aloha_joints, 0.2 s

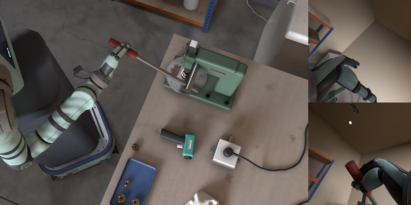R joints -16 8 -20 126 129 -4 -101, 393 -94 307, 80 55 -26, 40 -17 90, 13, tips 14 26 104, 18 50 104, 4 53 105. L joints 111 67 -42 126 -136 80 -37, 335 17 792, 30 -95 3, -95 -30 13, 81, tips 13 10 103, 18 -89 104, 3 -89 105. Torso joints 433. Camera 281 -597 1230, 13 30 -95, 92 -40 0
[1.941, 1.173, -0.738, 2.194, -2.378, 1.395, -0.647, 1.00, 0.013, 0.010, 0.103, 0.018, -0.089, 0.104, 0.003, -0.089, 0.105, -0.282, 0.140, -0.355, 2.192, 2.253, -0.070, -1.767, 0.16, 0.014, 0.026, 0.104, 0.018, 0.050, 0.104, 0.004, 0.053, 0.105, 0.433]

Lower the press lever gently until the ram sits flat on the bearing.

[1.947, 1.168, -0.741, 2.195, -2.382, 1.401, -0.644, 1.00, 0.013, 0.010, 0.103, 0.018, -0.089, 0.104, 0.003, -0.089, 0.105, -0.349, 0.098, -0.319, 2.107, 2.321, -0.307, -1.892, 0.00, 0.012, 0.040, 0.099, 0.017, 0.041, 0.102, 0.004, 0.047, 0.103, 0.434]
